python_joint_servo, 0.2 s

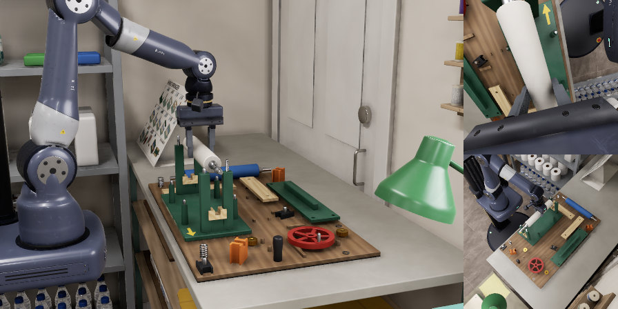R joints -13 18 94 0 68 104, 436 91 1064, 0 0 -100, -100 0 0, 43. Torso joints 531. Base. Camera 111 -1284 1415, 28 93 -25, 96 -29 -1
arm.servo_j([-0.234, 0.319, 1.636, 0.004, 1.186, 1.808])
arm.gripper.move(0.043)
torso.move(0.531)
base.move(0.000, 0.000, 0.000)

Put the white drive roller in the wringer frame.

arm.servo_j([-0.233, 0.372, 1.690, 0.004, 1.080, 1.807])
arm.gripper.move(0.035)
